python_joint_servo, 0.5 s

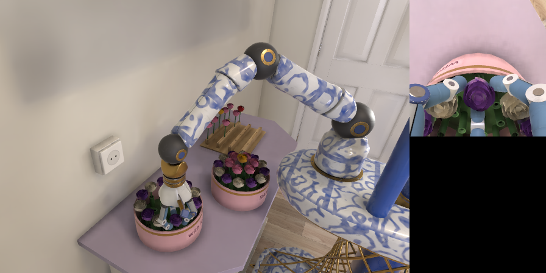R joints -25 56 35 85 -37 51 49, 425 395 117, -1 0 -100, 93 37 0, 32, tips 0 -24 147, 22 13 146, -20 11 146. Torso joints 583. Base. Camera 96 815 725, 43 -74 -52, -86 -51 3
arm.servo_j([-0.435, 0.977, 0.608, 1.475, -0.643, 0.895, 0.860])
arm.gripper.move(0.032)
arm.move_thumb(0.000, -0.024, 0.147)
arm.move_index(0.022, 0.013, 0.146)
arm.move_middle(-0.020, 0.011, 0.146)
torso.move(0.583)
base.move(0.000, 0.000, 0.000)

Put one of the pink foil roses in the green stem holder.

arm.servo_j([-0.432, 0.964, 0.613, 1.477, -0.636, 0.905, 0.857])
arm.gripper.move(0.044)
arm.move_thumb(0.000, -0.030, 0.147)
arm.move_index(0.027, 0.016, 0.146)
arm.move_middle(-0.025, 0.015, 0.146)
